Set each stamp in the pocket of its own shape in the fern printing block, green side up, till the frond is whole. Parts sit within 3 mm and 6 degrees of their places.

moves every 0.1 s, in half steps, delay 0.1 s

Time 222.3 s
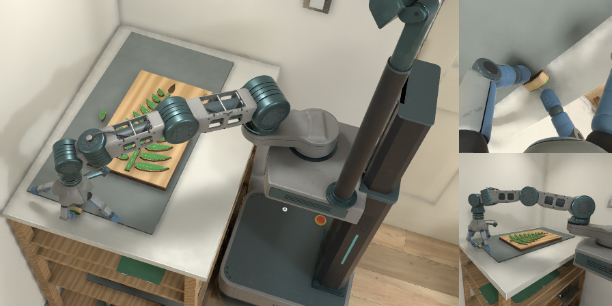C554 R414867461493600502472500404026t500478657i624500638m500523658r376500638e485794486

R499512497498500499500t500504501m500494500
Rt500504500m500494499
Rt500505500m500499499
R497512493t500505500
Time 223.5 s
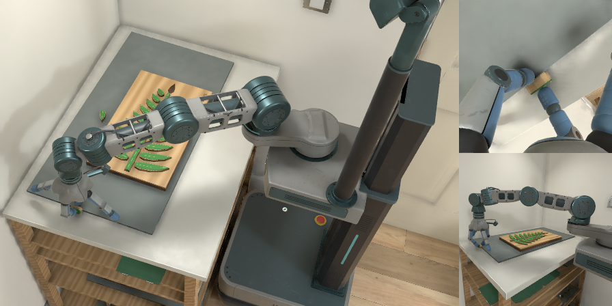C554 R415867462494600503471501404014t500485660i624500638m500518657r376500638e485794486

Rt500508496i497500503m500496499r502500502
Ri494500505r503500503
Rr504500504
Ri496500504
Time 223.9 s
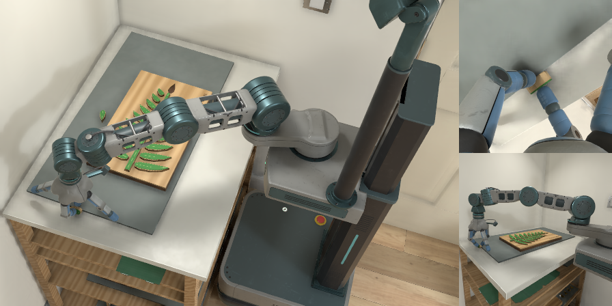C554 R414867462494600503471501404010t500487659i620500641m500516657r378500640e485794486

R499512490i495500504r503500502
R499504490
R499492490i498500501r502500502
R499468495i499500501m500497499r505500503
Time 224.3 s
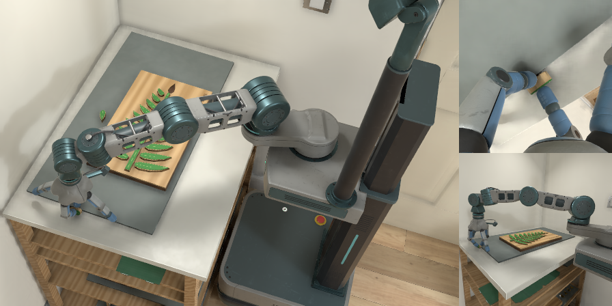C554 R414867461494600502472500404007t500490658i615500646m500516657r382500643e485794486

R500448500i499500501
R499444502r503500502
R499456502t500502501i509500492m500498501r490500492
R499474502
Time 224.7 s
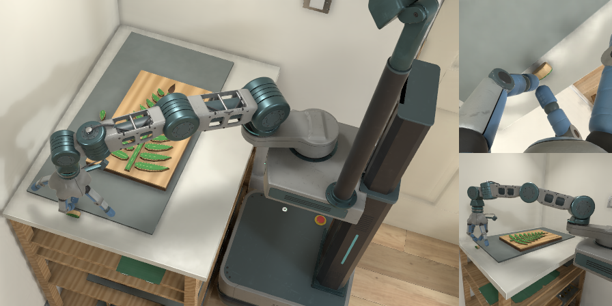C554 R414857460493600502472500404001t500493657i615500646m500513656r386500646e486789485

Rm500497501
Rm500496501
R501500498m500495500
R501500498t500492500m500503500
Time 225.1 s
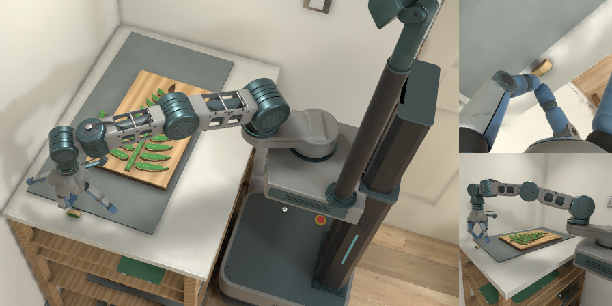C554 R414855461493600502472500404000t500494658i624500638m500511658r376500638e486788485

R498500499500504500500t500483499m500513499
R497500501500506500500
Rt500491500
R500500500500502500500
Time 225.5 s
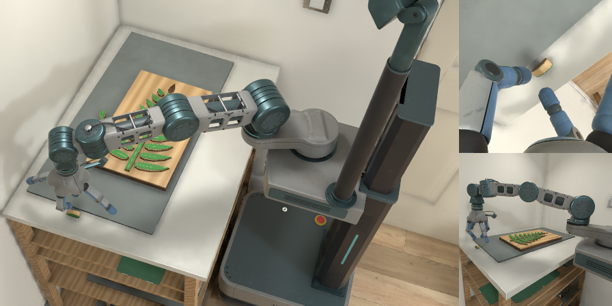C554 R414855460494600502469500405024t500478657i624500638m500521657r376500638e486789484

Rm500501500
R500500500
R500504500
R499526502
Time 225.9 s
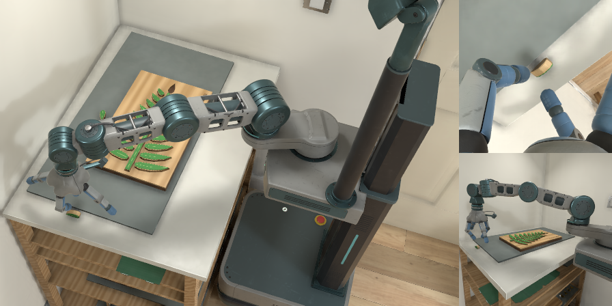C554 R414855461494600502469500405027t500477658i624500638m500523657r376500638e486789484

R499550502
R500560500
R500552500
R502536501
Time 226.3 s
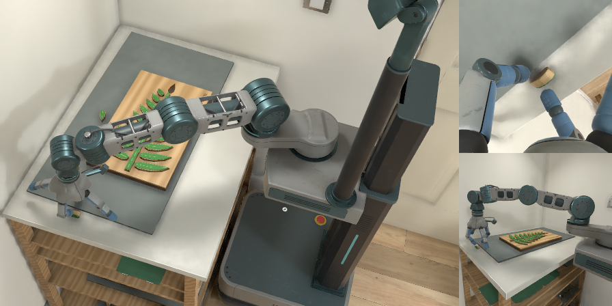C554 R414865461494600502469500405027t500477658i624500638m500523657r376500638e485792485

R500520500
Rt500504500m500495500
hold
Rm500495500
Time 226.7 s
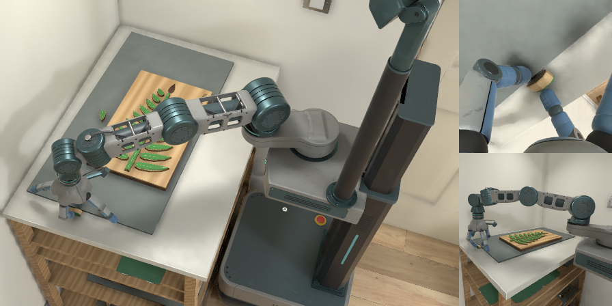C554 R414867461494600502468500405021t500480657i624500638m500520657r376500638e485794485

Rt500504500m500495500
Rm500495500
Rt500504500m500498500
Rt500505500m500500499
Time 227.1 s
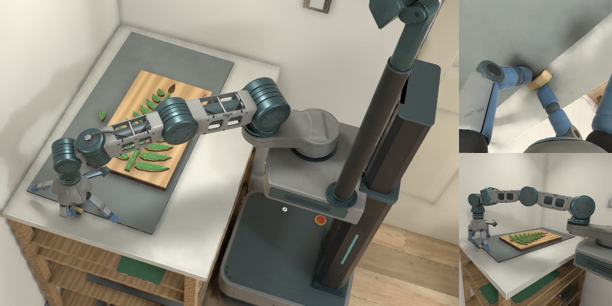C554 R414867461494600503468500405017t500481658i624500638m500516658r376500638e485794485

Rt500506500
Rt500506499
Rt500507499
Rt500508499
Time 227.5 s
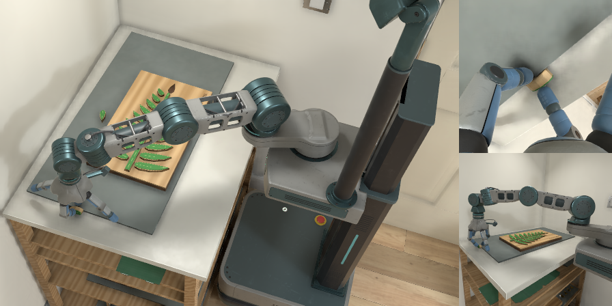C554 R414867462494600503468501405016t500482659i624500638m500517657r376500638e485794485

Rm500501500
Rt500509498
Rt500510497
Rt500506497m500499500
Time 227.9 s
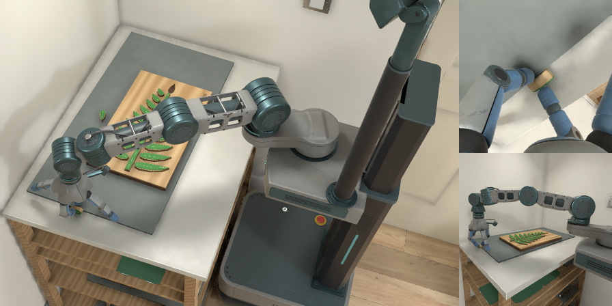C554 R414867462494600503468501405015t500484660i624500638m500518657r376500638e485794485

Rt500508496i497500503m500496498r503500503
Ri496500504r506500505
Ri495500505m500496499r506500505
R498512492i495500504r505500504
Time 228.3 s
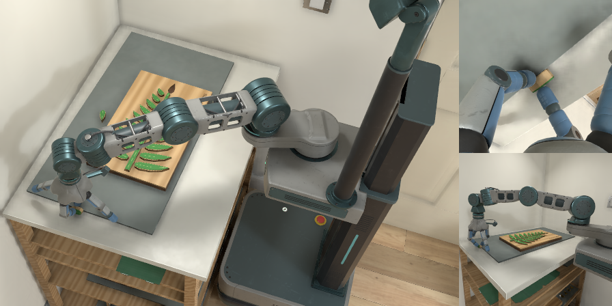C554 R414867462494600503468501405010t500487658i620500641m500516656r381500642e485794485

R498504492i498500502m500498500r505500504
R498490492i499500501
R499468495i498500501m500498499e500492500
R500448500i499500500e502484501
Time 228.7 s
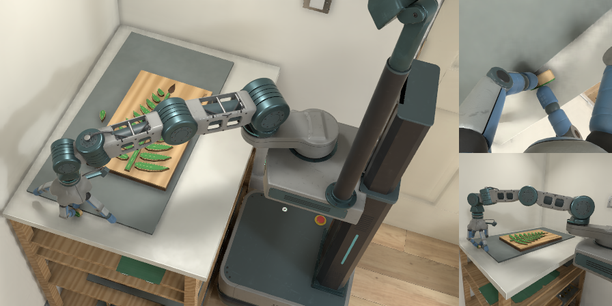C554 R414864460494600502469500405003t500492656i617500644m500515656r385500646e485793485

R499446502t500501500i499500500m500499499
R499454502t500502501i508500494m500498501r490500492
R500472500
Rm500498501
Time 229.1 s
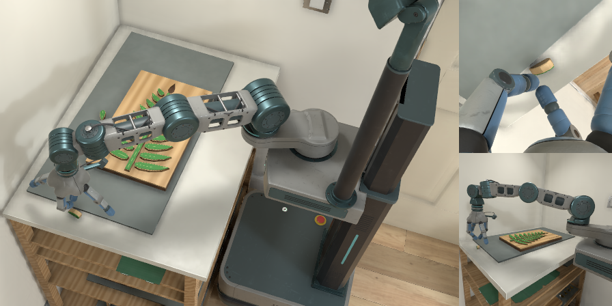C554 R414855460493600502469500405001t500494657i621500641m500513657r381500642e486789484

Rm500496500
R501502498m500496500
Rm500495500
Rm500495500
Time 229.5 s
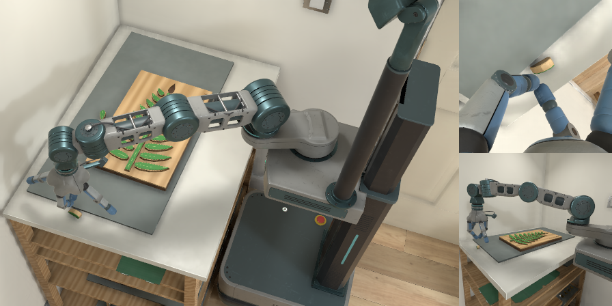C554 R414855461494600502469500405000t500494658i624500638m500511658r376500638e486789484

R499500495500498500500t500484502m500510500
R499500483500492500500t500485500m500514499
R500500481500492500500t500487499
R500500488t500495499
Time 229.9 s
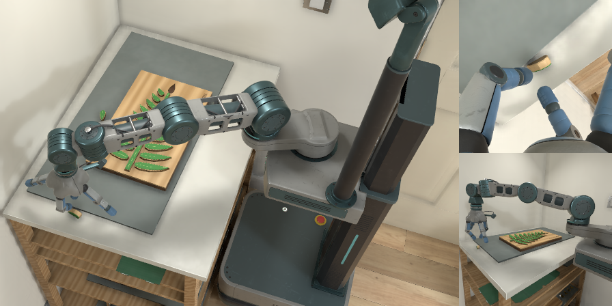C554 R414855458494600502472500404020t500480658i624500638m500519658r376500638e485790482

Rm500502500
hold
hold
R499526502
R499552502
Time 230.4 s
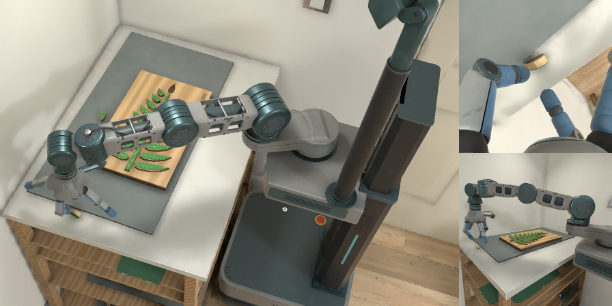C554 R414855458493600502472500404027t500477658i624500638m500523657r376500638e486790481

R501562503
R500552500
R500534500
R498520499
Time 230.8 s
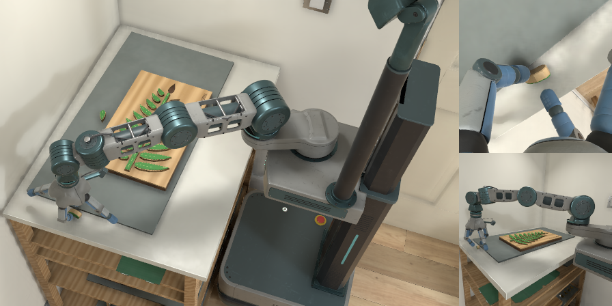C554 R414867458494600502472500404027t500477658i624500638m500523657r376500638e485795483

Rt500505500m500495500
R499512497500498500500t500504500
Rt500504500m500495500
Rt500505500m500495500
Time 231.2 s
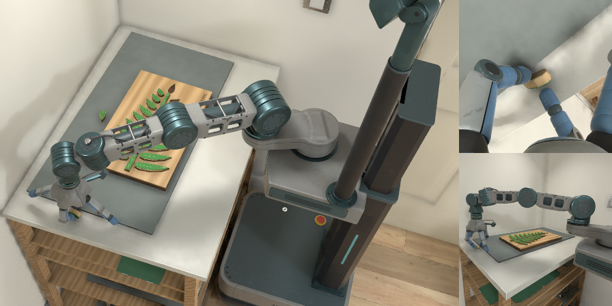C554 R414867458494600502472500404021t500480657i624500638m500520658r376500638e485795482

Rm500495500
Rt500505500m500495500
Rt500506500m500495500
Rt500506500m500495500
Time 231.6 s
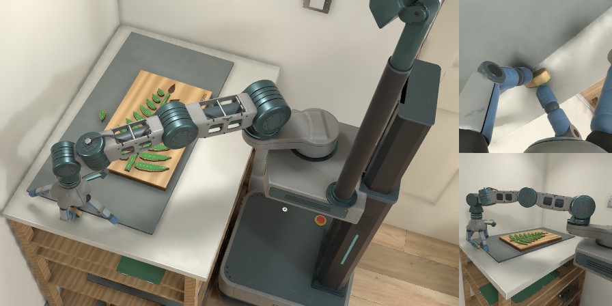C554 R414867459494600503472501404014t500481658i624500638m500514658r376500638e485795482

R495512492t500505499m500499500
R495504492t500505497i499500501m500496497r501500501
R495492492i497500503r503500503
R498470496t500505498i496500504m500494498r504500504e499492502
